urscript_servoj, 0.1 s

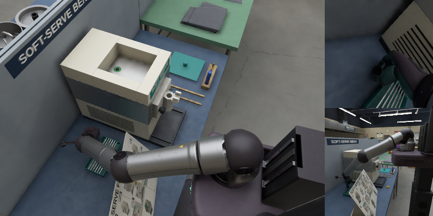R joints -14 115 -59 35 -148 -32 -101, 677 -141 23, 0 0 -100, 39 -92 0, 14, tips 15 26 124, 15 67 125, 6 44 72, -10 40 64, -21 39 58. Torso joints 901. Base. Camera 223 309 1188, 11 -54 -83, -97 -25 4
servoj([-0.2403, 2.0120, -1.0381, 0.6185, -2.5770, -0.5591, -1.7627])
rq_move(218)
set_thumb([0.015, 0.026, 0.124])
set_index([0.015, 0.067, 0.125])
set_middle([0.006, 0.044, 0.072])
set_ring([-0.010, 0.040, 0.064])
set_little([-0.021, 0.039, 0.058])
set_torso([0.901])
set_base([0.000, 0.000, 0.0000])

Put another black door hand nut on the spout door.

rq_move(255)
set_thumb([0.016, 0.044, 0.119])
set_index([0.017, 0.050, 0.120])
set_middle([0.006, 0.044, 0.069])
set_ring([-0.010, 0.040, 0.061])
set_little([-0.020, 0.040, 0.056])
